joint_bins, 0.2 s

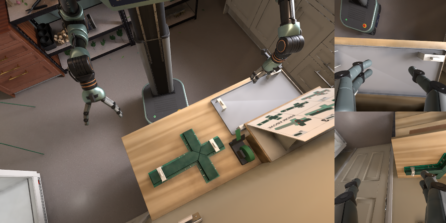R joints -27 17 133 8 -69 -86, 408 -272 246, 60 1 -80, -12 99 -8, 126, tips 0 -75 146, 12 74 147, -12 74 147. L joints -29 63 92 64 -64 -74, 292 531 127, -3 -4 -100, -26 97 -3, 79, tips 0 49 146, 12 -48 146, -12 -47 147. Torso joints 917. Base. Camera 713 12 943, -37 0 -93, 17 98 -7

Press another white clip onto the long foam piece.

128 128 128 128 128 128 255 128 128 128 128 128 128 128 128 128 122 140 104 152 138 103 161 128 128 128 128 128 128 128 128 128 128 128 128 128
